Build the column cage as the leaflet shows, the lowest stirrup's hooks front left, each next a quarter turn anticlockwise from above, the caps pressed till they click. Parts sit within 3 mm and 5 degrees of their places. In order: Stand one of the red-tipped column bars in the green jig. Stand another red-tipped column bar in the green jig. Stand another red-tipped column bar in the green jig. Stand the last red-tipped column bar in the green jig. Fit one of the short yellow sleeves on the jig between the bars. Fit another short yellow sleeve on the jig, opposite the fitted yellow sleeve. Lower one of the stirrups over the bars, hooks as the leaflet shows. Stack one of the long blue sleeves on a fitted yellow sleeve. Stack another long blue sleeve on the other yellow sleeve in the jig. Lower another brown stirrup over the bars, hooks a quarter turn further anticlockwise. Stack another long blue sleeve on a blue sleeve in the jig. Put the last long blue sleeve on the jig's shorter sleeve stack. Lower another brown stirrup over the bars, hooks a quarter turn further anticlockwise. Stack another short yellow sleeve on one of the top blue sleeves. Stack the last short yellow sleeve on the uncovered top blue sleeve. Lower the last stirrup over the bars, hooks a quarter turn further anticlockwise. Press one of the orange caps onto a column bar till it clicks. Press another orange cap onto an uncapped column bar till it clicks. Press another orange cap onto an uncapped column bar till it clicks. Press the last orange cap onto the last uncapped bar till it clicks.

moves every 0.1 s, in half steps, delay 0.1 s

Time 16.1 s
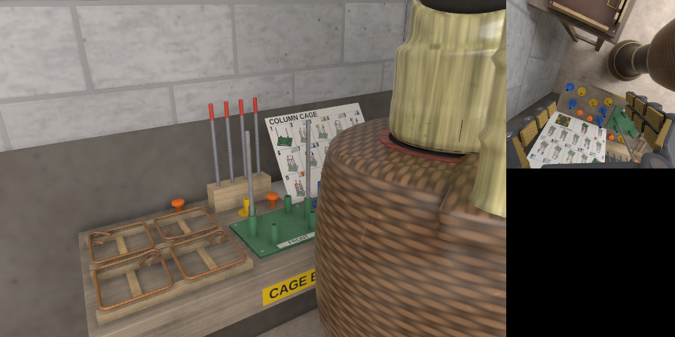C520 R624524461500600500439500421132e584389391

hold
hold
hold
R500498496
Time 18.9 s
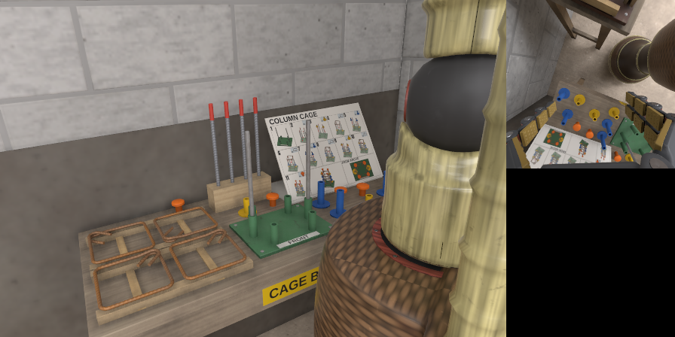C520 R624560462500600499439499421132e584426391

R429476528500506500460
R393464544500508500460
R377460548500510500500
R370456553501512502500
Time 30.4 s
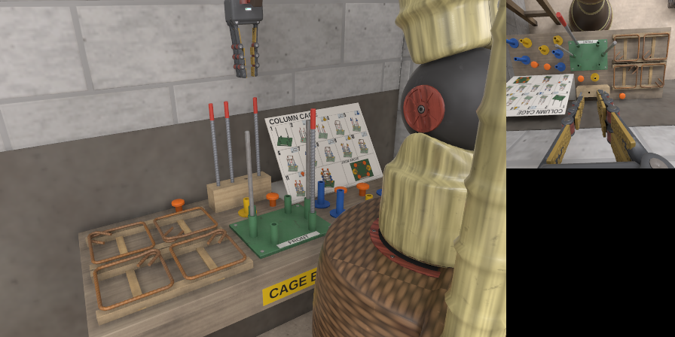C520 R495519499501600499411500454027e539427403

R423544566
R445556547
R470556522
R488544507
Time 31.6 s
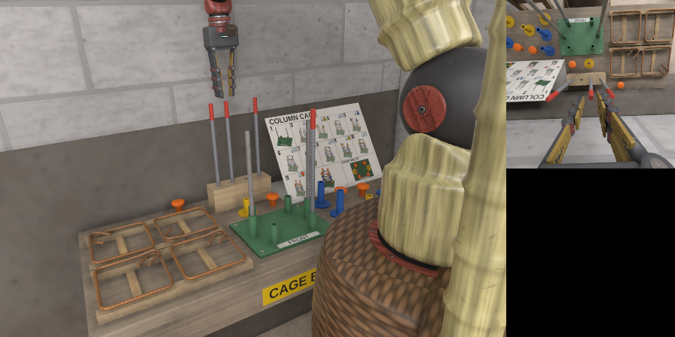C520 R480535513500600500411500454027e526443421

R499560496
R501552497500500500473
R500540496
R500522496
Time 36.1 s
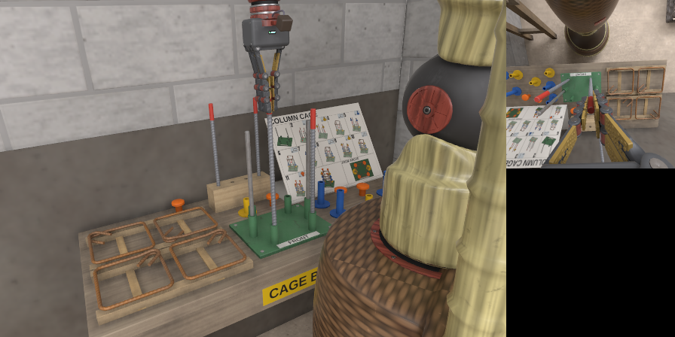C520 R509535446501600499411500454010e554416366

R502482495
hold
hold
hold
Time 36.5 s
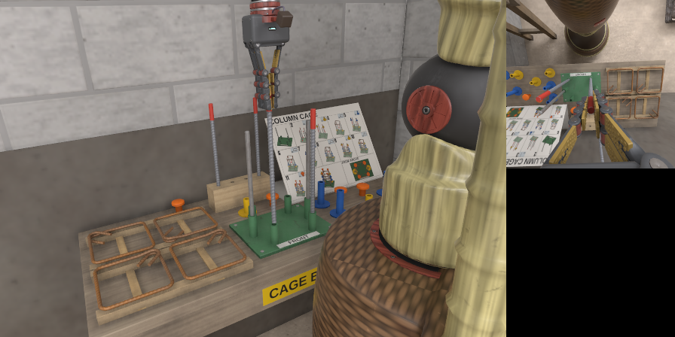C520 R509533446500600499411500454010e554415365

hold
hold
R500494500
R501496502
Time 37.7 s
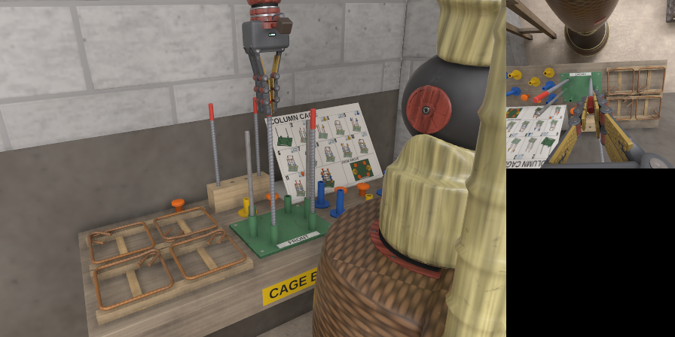C520 R509536446501600499411500454010e554416367

R503510497
R503526497
R505542496
R503548497501500502500
R503542497
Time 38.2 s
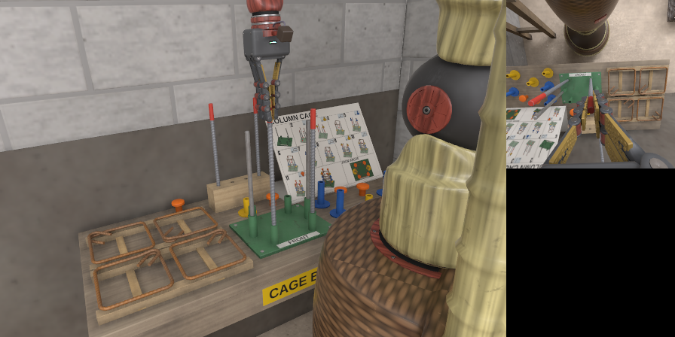C520 R509541446501600499411500454010e552417369

R503528497
R501510497
R501502497
hold
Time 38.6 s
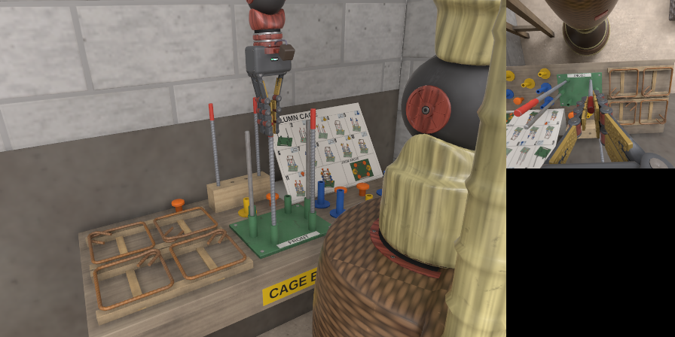C520 R510548446500600500411500454010e551418371

hold
R502496499500500500517
hold
hold
R501496497
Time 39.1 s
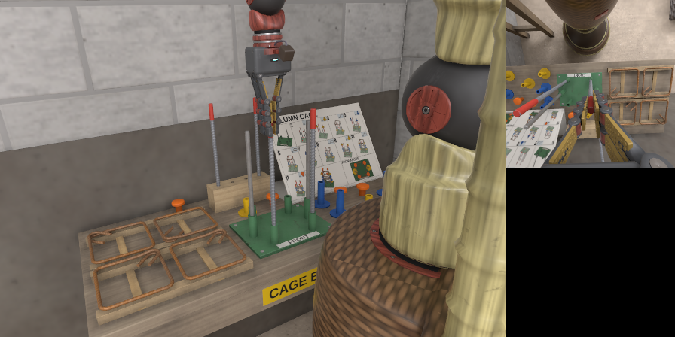C520 R509548446500600500411500454011e551418372

hold
hold
hold
hold
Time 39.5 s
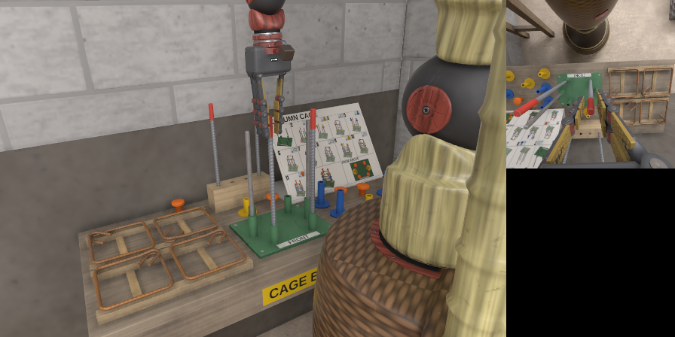C520 R509548446500600500411500454027e551418371

hold
hold
hold
R501462497
R500422500
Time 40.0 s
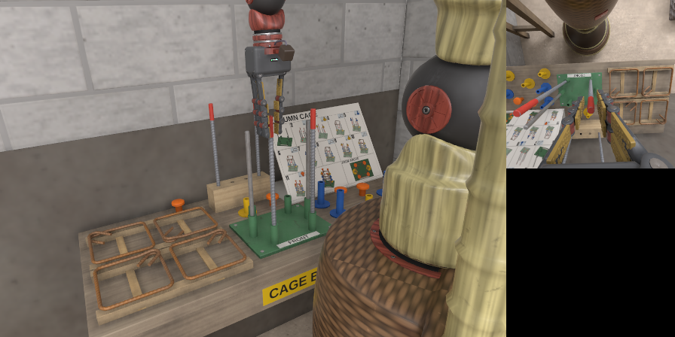C520 R509548446500600500411500454027e551418371

R499386513
R499380530
R495398569
R490430607
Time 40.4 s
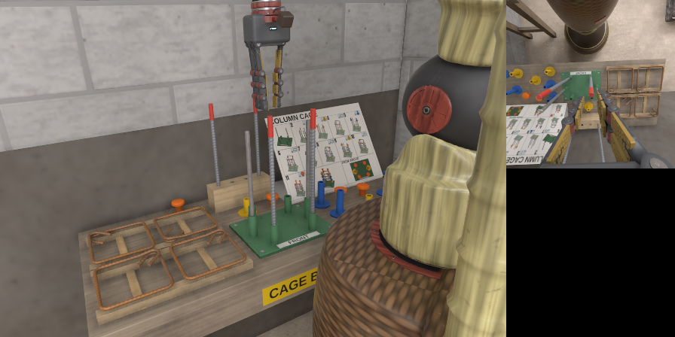C520 R509530448499600500411500454027e554415365

R489464633
R489484642
R492492638
R491494637
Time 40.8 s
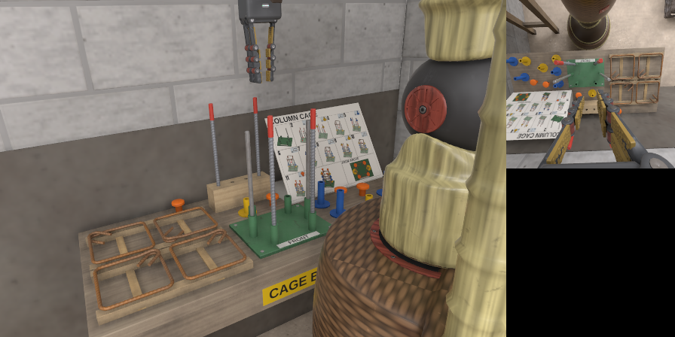C520 R506520472500600499411499454027e548418382

R491494637
R489500637
R488510635
R488524629
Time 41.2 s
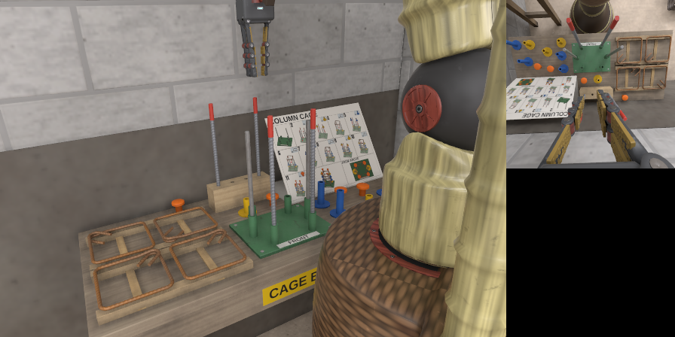C520 R504519500500600498411499454027e541428405

R491544604504500499500
R494558573
R497558536
R501544513
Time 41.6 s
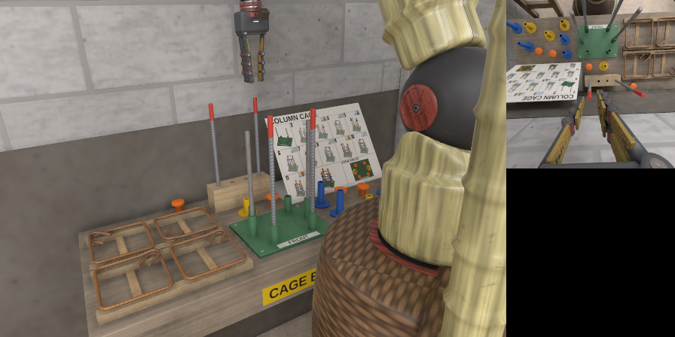C520 R502527522501600498411500454027e536442424

R502524499
hold
hold
hold
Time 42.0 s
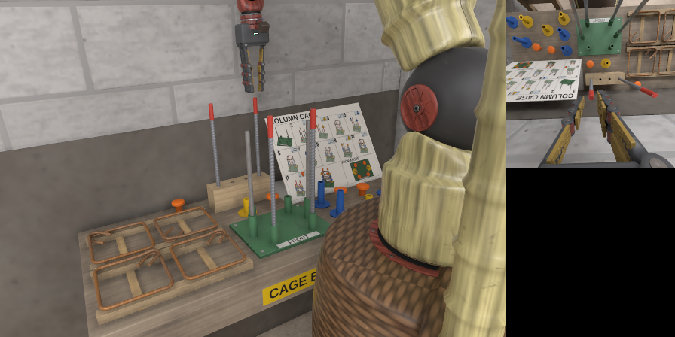C520 R502533524500600500411500454027e536444426

hold
R499520498
R497542499
R497560499
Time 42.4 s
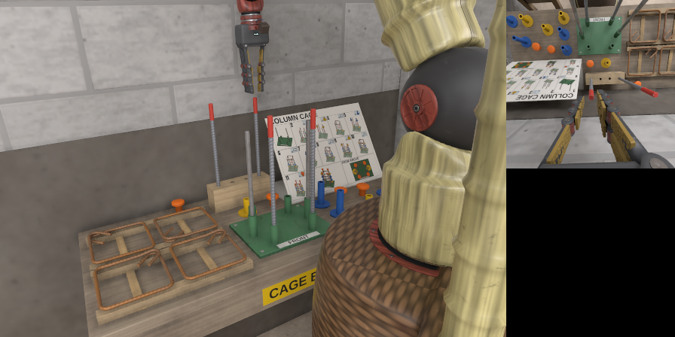C520 R502534524500600500411500454027e536444426

R497556499500500500473
R501544497
R502530495
R500514496
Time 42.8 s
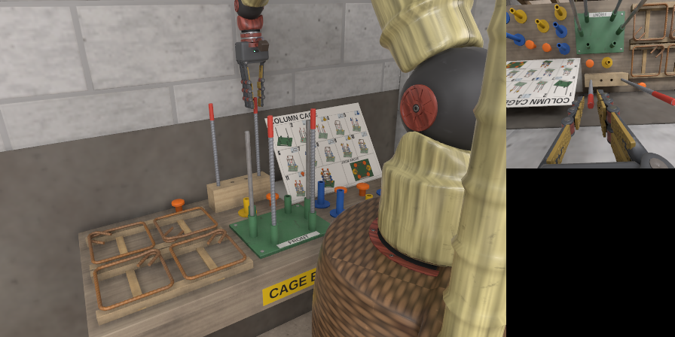C520 R502547524501600499411500454027e535448429

hold
hold
R501496497
hold
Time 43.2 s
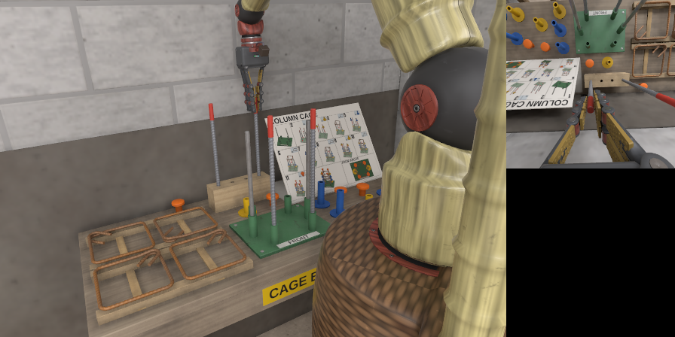C520 R502549524501600499411500454010e534449429

hold
R500460496
R500422496
R499378498
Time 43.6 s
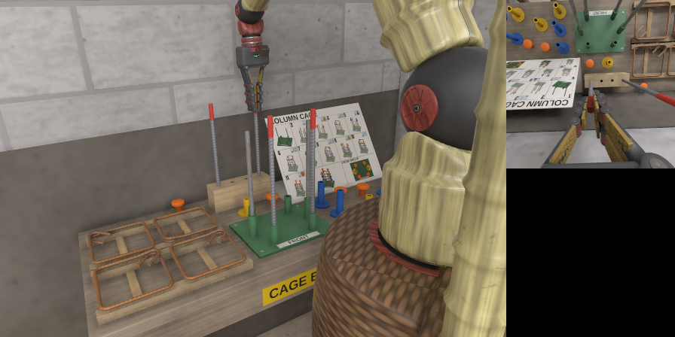C520 R502548524501600499411500454010e535448429

R505364490
R519370465
R538394432
R556432401
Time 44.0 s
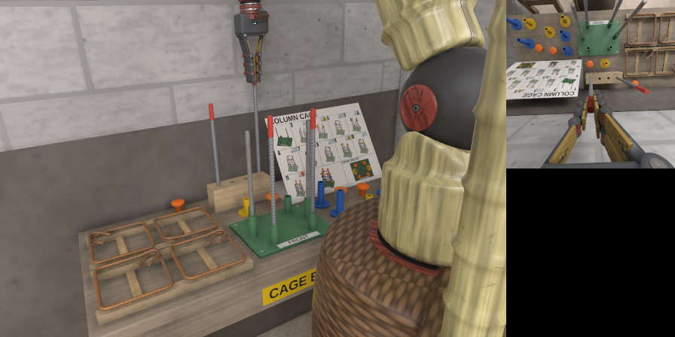C520 R503524522500600500411500454010e537441423

R565466385
R567504380
R562528388
R550550412
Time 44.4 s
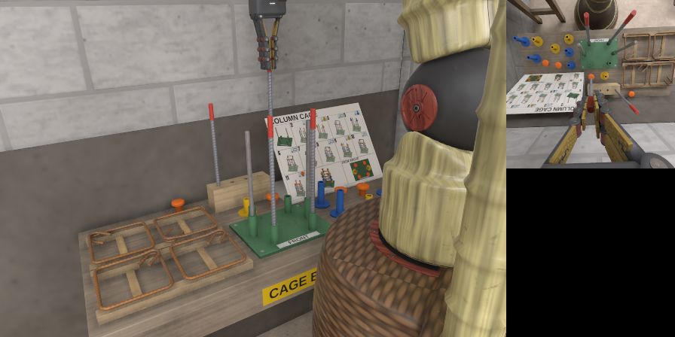C520 R515517501500600501411500454010e546425402

R534560439
R519560467
R507546484
R502522493
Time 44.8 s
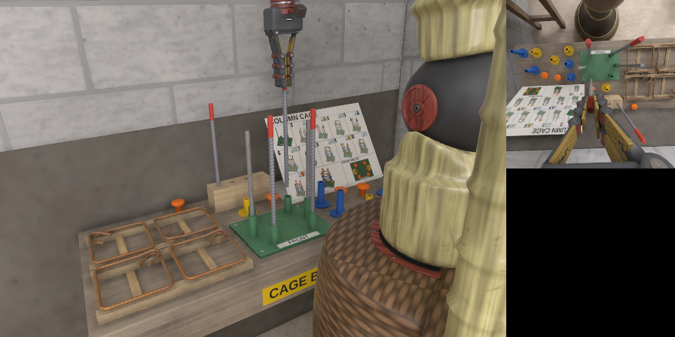C520 R522528488500600500411500454010e550422394

hold
hold
hold
hold
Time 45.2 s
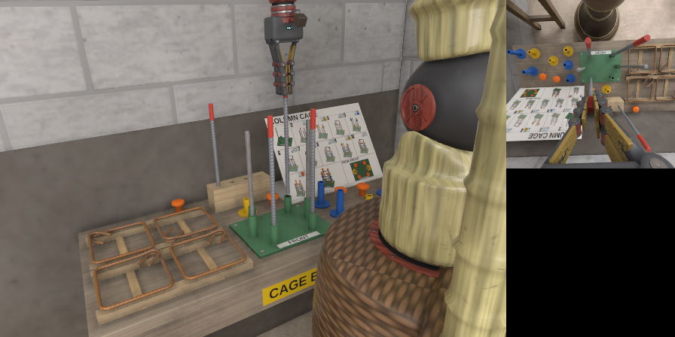C520 R522532487501600499411500454010e549423394

R500498500
R500502500
R499506498
R499508498
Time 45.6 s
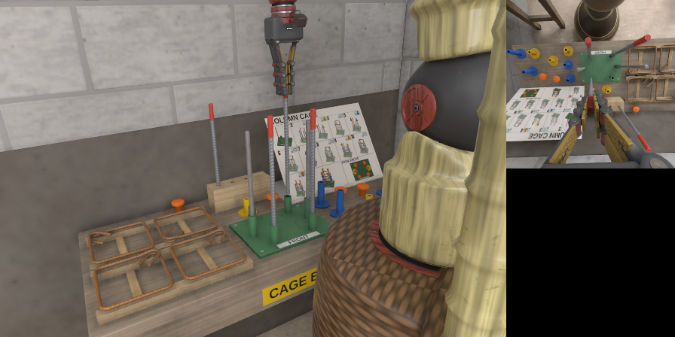C520 R522532488501600499411500454010e549423395

R500508496
R500506496
R500502496
hold
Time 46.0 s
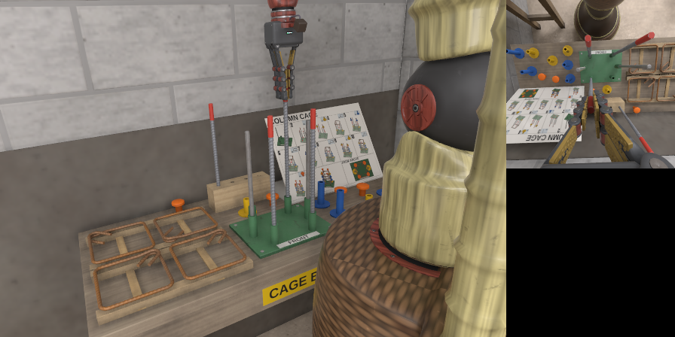C520 R522535488501600499411500454010e549423395

R501496497
hold
hold
R500508496
R502524495
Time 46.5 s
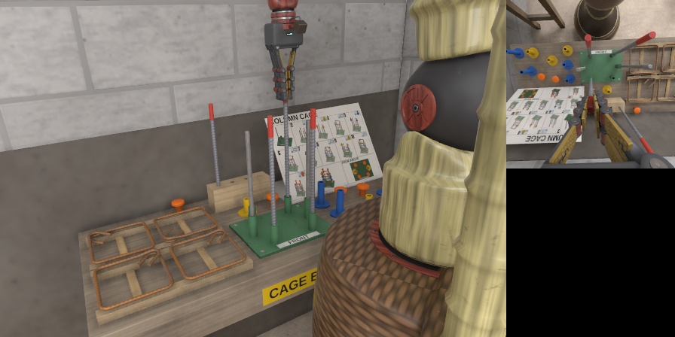C520 R522536488501600499411500454010e549424396

R502542493
R500548496
R500542496
R501528497
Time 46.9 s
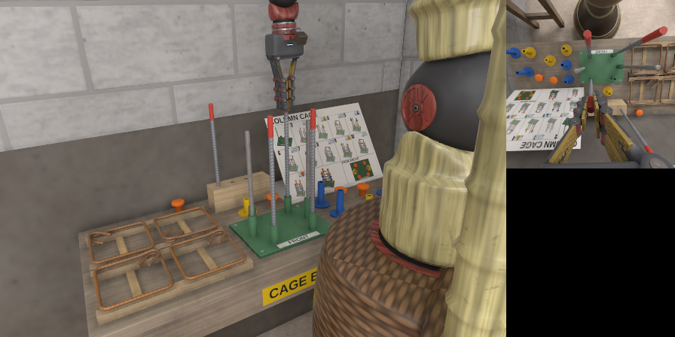C520 R523543487501600499411500454010e548426398

R501510497
hold
R500494496
hold
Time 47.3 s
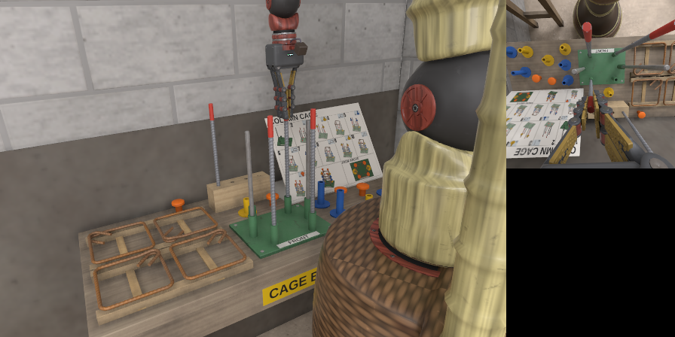C520 R523548487501600499411500454010e548427400

hold
R501496497501500502517
hold
hold
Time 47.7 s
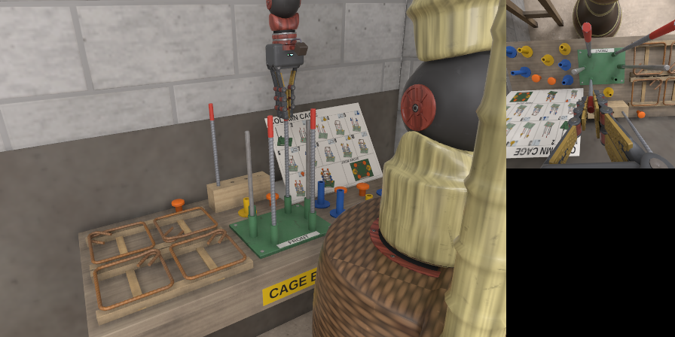C520 R523548487500600500411500454010e548427400

hold
hold
hold
hold
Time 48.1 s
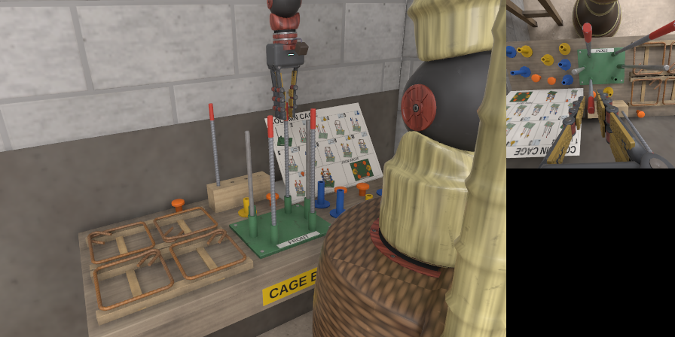C520 R523548487500600500411500454027e548427399

hold
hold
hold
R501464497
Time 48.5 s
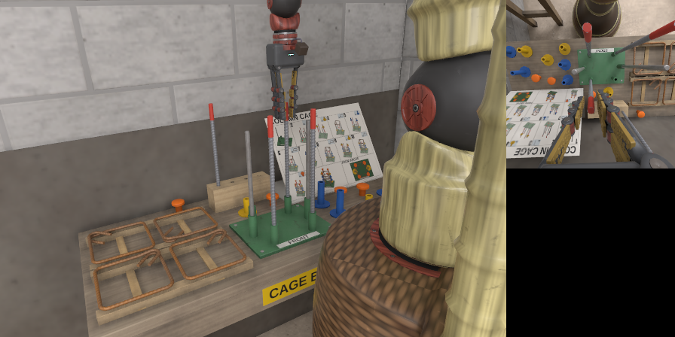C520 R523548487500600500411500454027e548427400

R499428498
R492392501
R478384504
R444396517
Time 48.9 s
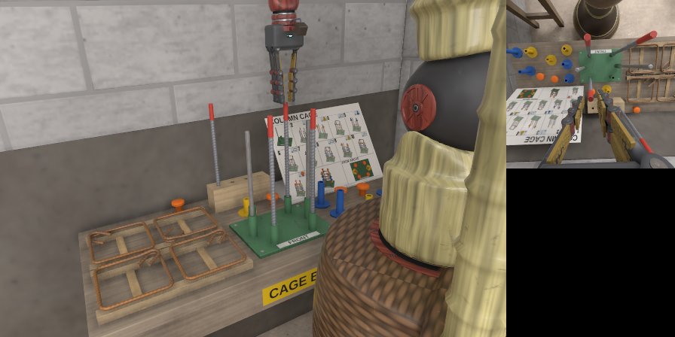C520 R522534488500600500411500454027e549424395

R411424530
R387458540
R377478543
R377492542
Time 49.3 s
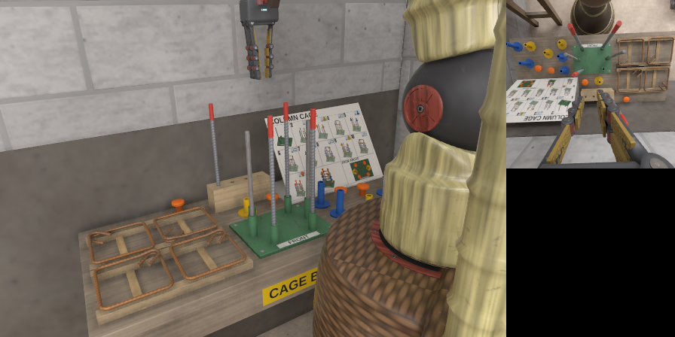C520 R504520494500600500411500454027e544424399

R378498539
R381512536
R389526535
R412546528
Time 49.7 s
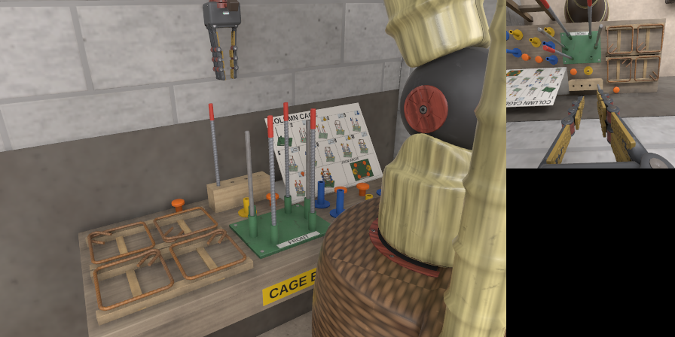C520 R480521503501600499411500454027e531433410

R439556519
R469554508
R487540501
R499524496
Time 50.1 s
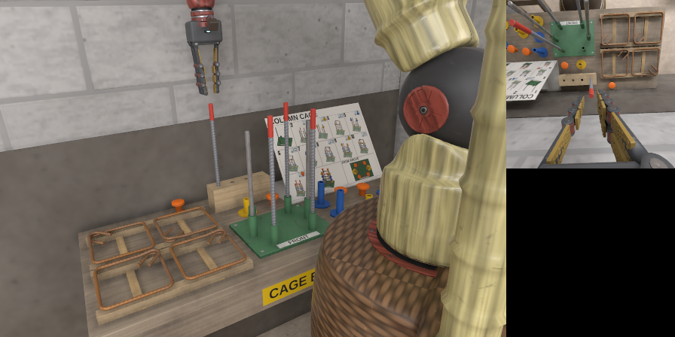C520 R469531507501600499411500454027e522442418

hold
hold
hold
R499520498
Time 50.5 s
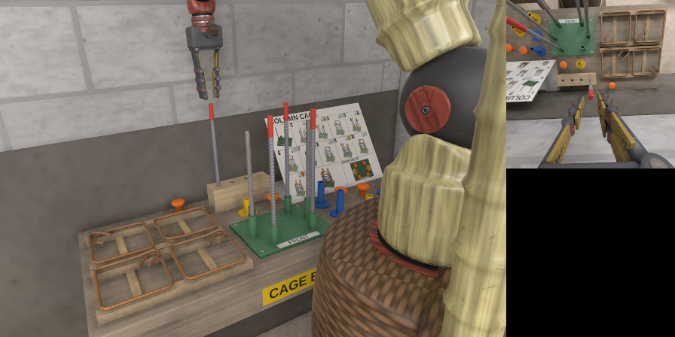C520 R469534507500600500411500454027e522443418

R499542498
R499560498
R499556498500500500473
R500546496
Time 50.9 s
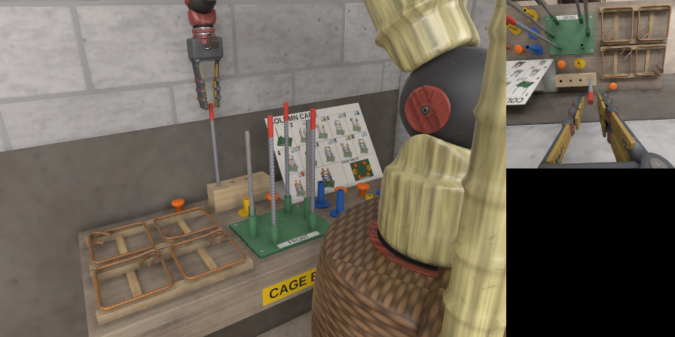C520 R468543507500600500411500454027e521445419

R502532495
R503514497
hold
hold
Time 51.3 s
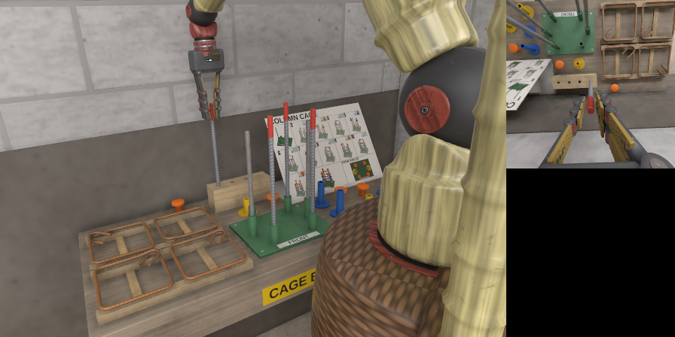C520 R469549507500600499411500454018e520448421

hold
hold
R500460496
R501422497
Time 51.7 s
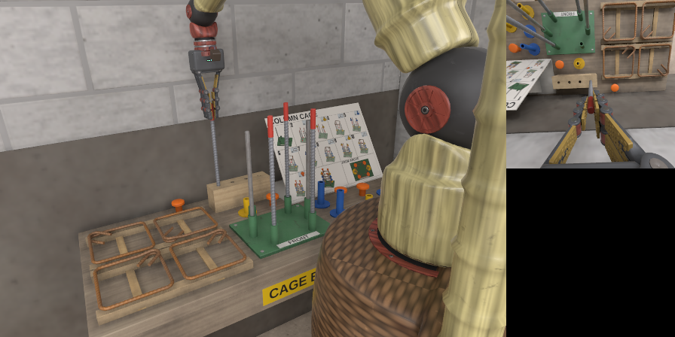C520 R469549507500600499411500454010e520448421

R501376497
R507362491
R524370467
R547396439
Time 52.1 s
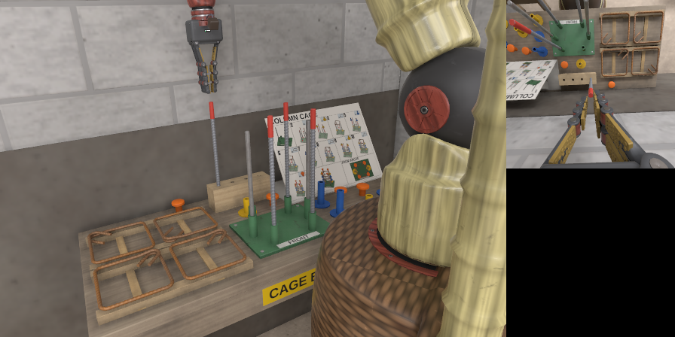C520 R469530507500600500411500454012e522442417

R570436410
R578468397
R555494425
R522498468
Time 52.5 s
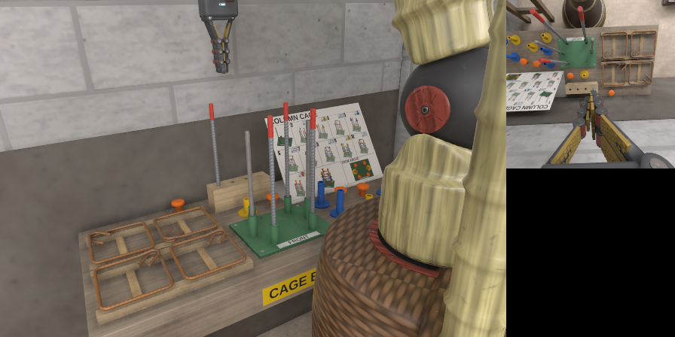C520 R483516489499600500411500454000e533428401

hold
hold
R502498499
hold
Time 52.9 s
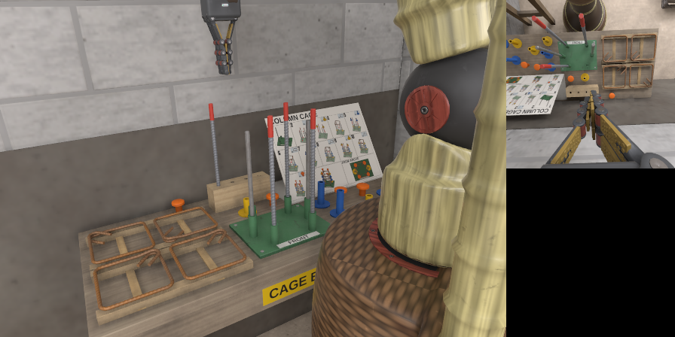C520 R483517489500600499411500454000e534426399

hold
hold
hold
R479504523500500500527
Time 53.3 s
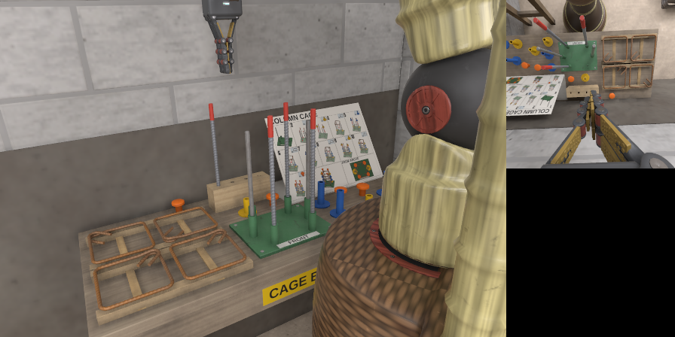C520 R484516488500600500411500454000e535426399

R459510548
R440526573
R434544579
R446558564
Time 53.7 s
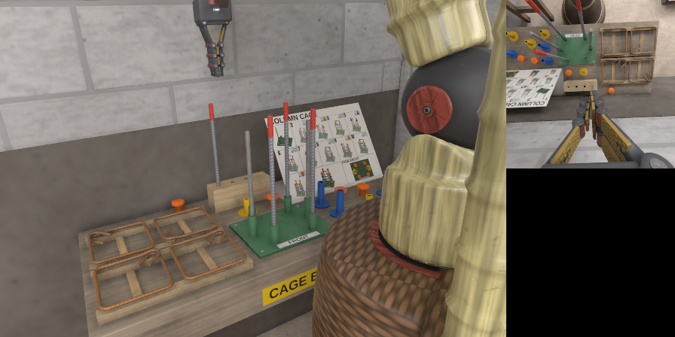C520 R475520499500600499411500454003e529432408

R465564542
R485554517
R496538501
R500520496
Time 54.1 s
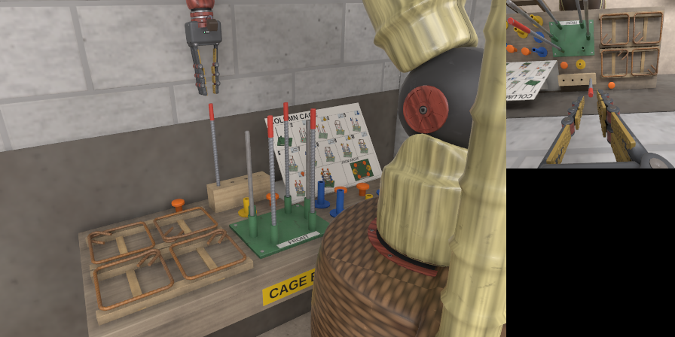C520 R468532507500600499411500454027e522443418

hold
hold
hold
hold
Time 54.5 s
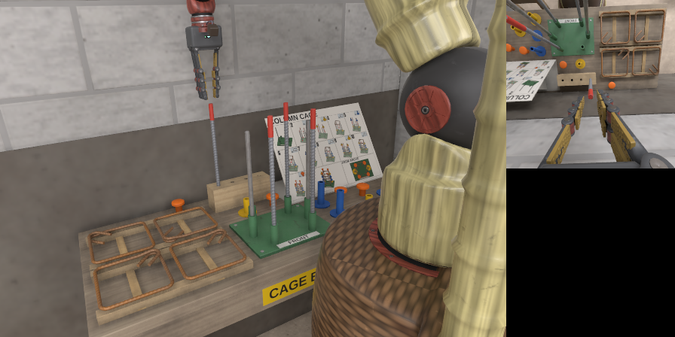C520 R468534507500600499411500454027e521444418

R501518497
R501542497
R501560497
R499556498502500499473
